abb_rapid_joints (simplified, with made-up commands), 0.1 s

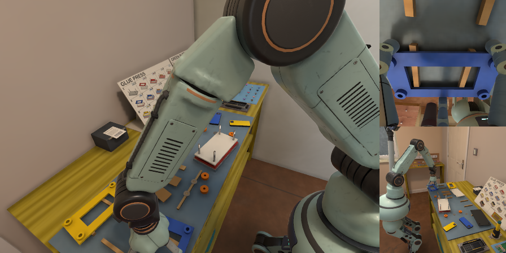R joints -35 31 109 -9 33 155, 361 272 30, -1 0 -100, -39 -92 0, 142, tips 0 -80 146, 68 39 147, -68 40 147. Torso joints 243. Base. Camera 160 396 575, 43 -70 -58, -87 -49 -5
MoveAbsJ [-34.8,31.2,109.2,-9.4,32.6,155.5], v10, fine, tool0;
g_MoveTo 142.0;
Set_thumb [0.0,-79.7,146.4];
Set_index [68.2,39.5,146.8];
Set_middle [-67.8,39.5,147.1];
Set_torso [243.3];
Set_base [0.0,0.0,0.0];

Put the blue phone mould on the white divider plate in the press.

g_MoveTo 124.8;
Set_thumb [0.0,-72.5,147.2];
Set_index [62.6,35.9,147.2];
Set_middle [-62.4,36.1,147.5];
Set_base [-0.1,0.0,0.0];
